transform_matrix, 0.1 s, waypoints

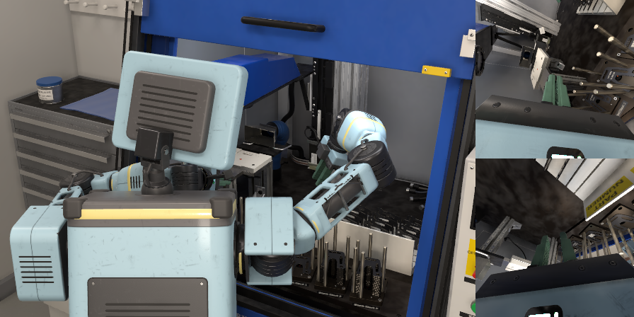R 588 -394 194, 12 42 -90, -94 -25 -24, 22. L 488 -125 241, 80 -45 -40, -41 8 -91, 2. Base. Camera -1247 -243 1083, 91 4 -41, 4 -100 -2
right matrix: 0.324 -0.938 0.124 0.588 -0.875 -0.248 0.415 -0.394 -0.359 -0.243 -0.901 0.194; gripper: 0.022
left matrix: -0.440 -0.412 0.798 0.488 -0.890 0.083 -0.448 -0.125 0.119 -0.907 -0.403 0.241; gripper: 0.002
base: 0.000 0.000 0.000

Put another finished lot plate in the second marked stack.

right matrix: -0.066 -0.993 0.097 0.570 -0.991 0.076 0.108 -0.497 -0.115 -0.089 -0.989 0.169
left matrix: -0.534 -0.297 0.791 0.488 -0.814 0.433 -0.387 -0.091 -0.228 -0.851 -0.473 0.223; gripper: 0.000
